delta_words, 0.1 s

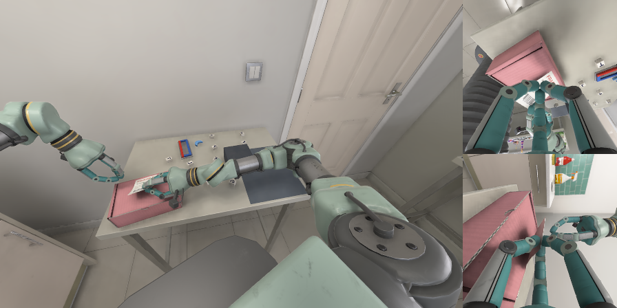R -278 428 314, -97 23 -6, -23 -82 53, 0, tips 0 -8 146, 5 3 146, -5 4 146. L -390 407 345, 34 94 5, -36 8 93, 3, tips 0 9 147, 8 -4 147, -8 -5 147. Base. Camera 1405, 0 67 75, 100 0 0

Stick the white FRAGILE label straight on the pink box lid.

R left 2 down 3 near 3 tipnear 3 tipright 2 open 11t500516491i481489486m519488486 L right 29 down 13 away 13 tipaway 0 open 1t500500500i500500500m500500500 B500500500
